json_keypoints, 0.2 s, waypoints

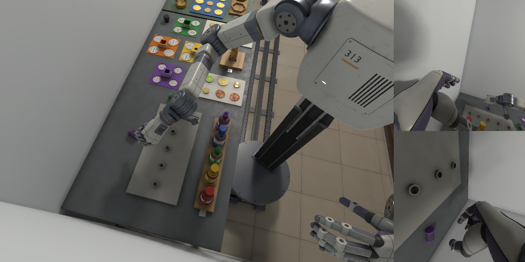R 505 -444 108, 25 -75 -62, 87 45 -19, 23, tips 15 20 124, 15 74 125, 6 43 74, -10 40 66, -21 39 60. L 424 113 414, -9 -85 -52, -85 34 -41, 96, tips 15 11 123, 21 -104 125, 4 -104 125, -13 -105 122, -28 -103 103. Base. Camera 662 -72 860, -37 -27 -89, -67 74 5
{"right": {"points": [474.8, -354.0, 181.5, 486.0, -453.4, 111.8, 523.7, -433.9, 103.4], "thumb": [15.0, 20.2, 124.4], "index": [15.0, 73.9, 125.1], "middle": [6.5, 43.3, 74.0], "ring": [-9.6, 39.9, 65.8], "little": [-21.4, 38.6, 59.9]}, "left": {"points": [434.8, 214.9, 476.0, 375.4, 132.4, 389.8, 473.6, 93.3, 437.7], "thumb": [15.1, 10.9, 123.4], "index": [21.1, -103.7, 124.9], "middle": [4.0, -104.4, 125.3], "ring": [-12.5, -104.9, 121.6], "little": [-28.2, -103.2, 102.9]}, "base": [0.0, 0.0, 0.000]}

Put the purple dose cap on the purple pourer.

{"right": {"points": [508.2, -381.1, 140.9, 494.8, -483.2, 75.6, 535.9, -473.8, 66.7], "thumb": [15.2, 20.6, 124.5], "index": [14.8, 73.9, 125.0], "middle": [6.4, 43.5, 73.4], "little": [-21.2, 38.6, 59.9]}, "left": {"points": [434.9, 215.0, 475.8, 375.5, 132.4, 389.6, 473.7, 93.3, 437.5], "thumb": [15.1, 11.3, 123.5], "index": [21.1, -103.4, 124.5], "middle": [3.9, -104.6, 125.3], "little": [-28.2, -103.3, 103.2]}}
